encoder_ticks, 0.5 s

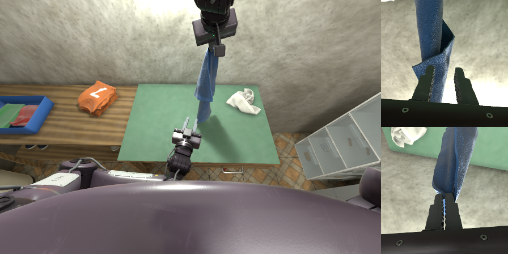R joints 129 16 -113 91 -76 5 151, 597 -77 495, 52 -13 -85, -12 97 -22, 2. L joints 28 26 -100 107 79 -31 13, 455 -5 248, 96 -21 -17, 22 97 7, 28. Torso joints 845. Base. Head 0 60. Camera 122 0 779, 50 0 -87, 0 -100 0
3517,2226,763,3080,1183,2105,3771,2,2371,2341,906,3260,2946,1690,2198,28,845,0,0,2048,2047,2731

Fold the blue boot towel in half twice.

3543,2122,702,3001,1156,2183,3835,0,2371,2341,906,3258,2945,1690,2200,28,846,0,0,2048,2048,2731
